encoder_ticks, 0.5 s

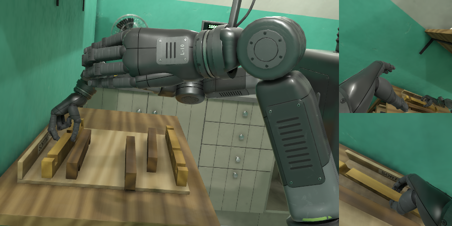R joints 72 29 -52 47 -112 68 -165, 672 -265 47, -18 28 -94, 98 1 -18, 21, tips 15 29 124, 24 65 125, 6 65 124, -10 40 63, -21 39 58. L joints 41 39 11 116 -111 79 -109, 498 261 350, 34 -88 -33, -94 -34 -5, 96, tips 15 12 123, 21 -106 124, 4 -106 125, -13 -107 122, -28 -104 102. Torso joints 292. Base. Camera 489 832 406, -10 -97 -22, -99 8 11
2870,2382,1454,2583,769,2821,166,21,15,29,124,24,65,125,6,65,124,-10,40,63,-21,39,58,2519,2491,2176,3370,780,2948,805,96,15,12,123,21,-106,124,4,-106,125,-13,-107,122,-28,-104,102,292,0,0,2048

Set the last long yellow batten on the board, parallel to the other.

2918,2403,1452,2631,769,2881,226,6,18,54,115,22,53,121,5,54,120,-10,40,58,-21,39,53,2518,2491,2177,3371,780,2948,805,96,15,12,123,21,-106,124,4,-106,125,-13,-107,122,-28,-104,102,292,0,0,2048
